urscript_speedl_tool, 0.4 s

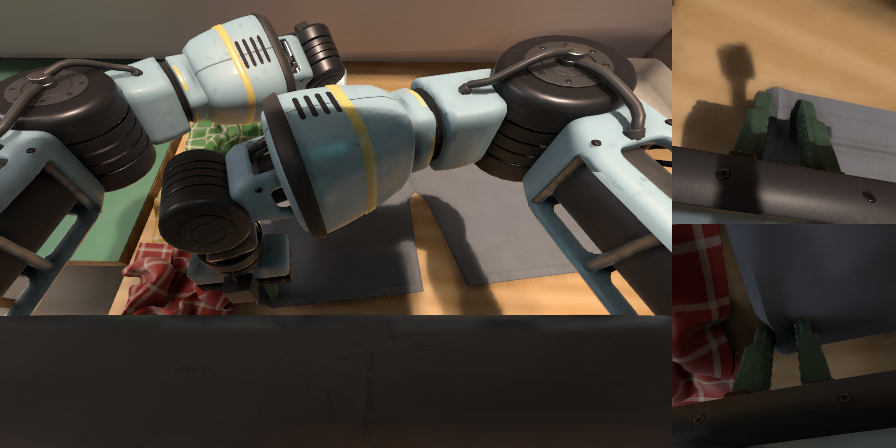R -113 398 94, 1 99 -15, 99 1 11, 20. L -41 395 537, -6 79 61, 100 0 10, 24. Base. Head 0 62. Camera 1213, 0 88 47, 100 0 0

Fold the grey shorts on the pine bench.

speedl(in_tool([-0.002, 0.013, 0.000, 0.01, 0.01, 0.00]), a=5) # right
rq_move(237) # right
speedl(in_tool([0.001, 0.013, 0.000, -0.01, -0.01, 0.00]), a=5) # left
rq_move(239) # left
set_base([0.000, 0.000, 0.000])
set_head([0.00, 0.00])
